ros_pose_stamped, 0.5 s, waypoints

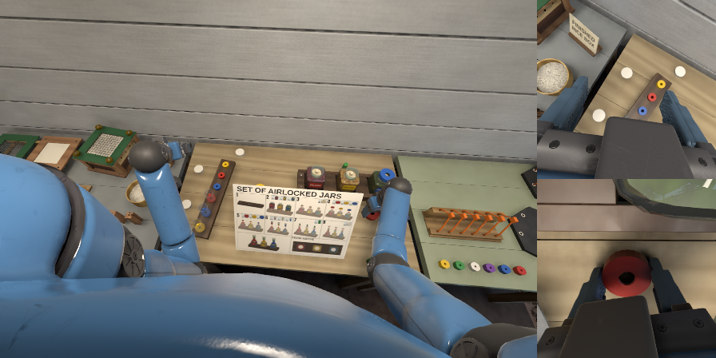R 536 -328 15, 0 -1 -100, 35 -94 1, 58. L 448 427 317, 58 33 -74, 50 -87 0, 94. Base. Camera 96 16 887, 49 12 -86, 24 -97 0
right_pose: {position: {x: 0.5361, y: -0.3278, z: 0.0153}, orientation: {x: 0.984, y: 0.176, z: -0.001, w: 0.003}}
right_gripper: {position: 0.0575}
left_pose: {position: {x: 0.4475, y: 0.4271, z: 0.3171}, orientation: {x: -0.902, y: -0.240, z: -0.346, w: 0.092}}
left_gripper: {position: 0.0940}
base: {forward: 0.0000, left: 0.0000, turn_left: 0.000}

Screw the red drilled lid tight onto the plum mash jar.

right_pose: {position: {x: 0.5408, y: -0.2864, z: 0.0957}, orientation: {x: 0.914, y: 0.405, z: -0.002, w: 0.000}}
right_gripper: {position: 0.0515}
left_pose: {position: {x: 0.4476, y: 0.4270, z: 0.3171}, orientation: {x: -0.902, y: -0.240, z: -0.346, w: 0.092}}
base: {forward: 0.0000, left: 0.0001, turn_left: 0.000}
